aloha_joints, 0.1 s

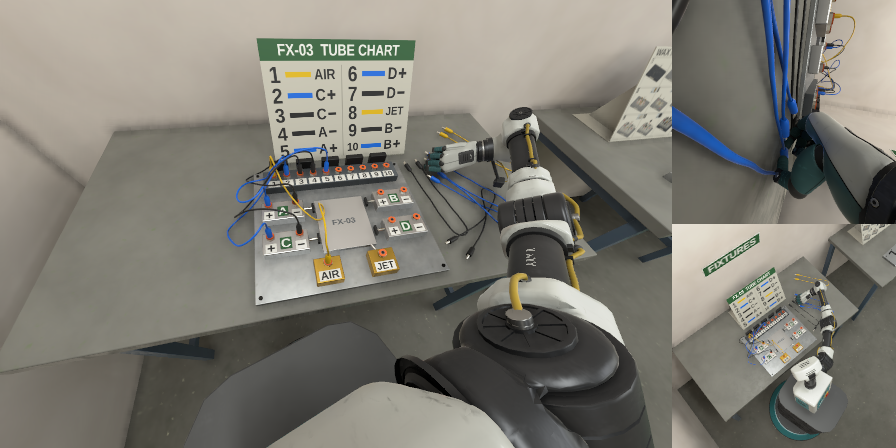R joints 45 62 42 107 -94 -150, 500 -601 3, 79 8 -61, -11 99 0, 2, tips 17 34 106, 18 59 108, 6 43 74, -10 40 66, -21 39 60. Torso joints 208. Base. Head -27 48. Camera 141 -40 487, 46 -30 -84, -45 -89 7
[0.784, 1.084, 0.737, 1.871, -1.634, -2.626, 0.03, 0.017, 0.034, 0.106, 0.018, 0.059, 0.108, 0.006, 0.043, 0.074, -0.010, 0.040, 0.066, -0.021, 0.039, 0.060, 0.208, 0.000, 0.000, 0.000, -0.469, 0.838]

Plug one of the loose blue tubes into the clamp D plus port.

[0.771, 1.093, 0.759, 1.885, -1.627, -2.609, 0.00, 0.019, 0.047, 0.099, 0.021, 0.046, 0.101, 0.006, 0.043, 0.071, -0.010, 0.040, 0.063, -0.020, 0.039, 0.057, 0.207, 0.000, 0.000, 0.000, -0.469, 0.838]
